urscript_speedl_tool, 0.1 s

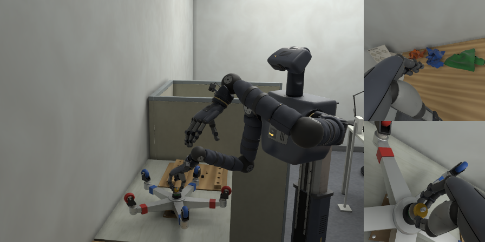R -24 790 1644, -1 100 0, -92 0 38, 22, tips 16 27 124, 24 64 125, 6 64 125, -10 43 56, -22 42 51. L 73 393 1205, 0 100 0, 90 0 43, 96, tips 15 12 123, 21 -106 124, 4 -106 125, -13 -107 122, -28 -104 102. Base. Camera 1672, 0 26 97, 100 0 0

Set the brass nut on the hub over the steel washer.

speedl(in_tool([0.000, 0.000, 0.000, 0.00, 0.00, 0.00]), a=5) # right
rq_move(193) # right
set_thumb([-0.001, -0.032, 0.005]) # right
set_index([0.004, 0.027, 0.005]) # right
set_middle([0.003, 0.021, 0.006]) # right
set_ring([0.000, 0.000, 0.000]) # right
set_little([0.000, 0.000, 0.000]) # right
speedl(in_tool([0.000, 0.000, 0.000, 0.00, 0.00, 0.00]), a=5) # left
rq_move(0) # left
set_thumb([0.000, 0.000, 0.000]) # left
set_index([0.000, 0.000, 0.000]) # left
set_middle([0.000, 0.000, 0.000]) # left
set_ring([0.000, 0.000, 0.000]) # left
set_little([0.000, 0.000, 0.000]) # left
set_base([0.000, 0.000, 0.00])
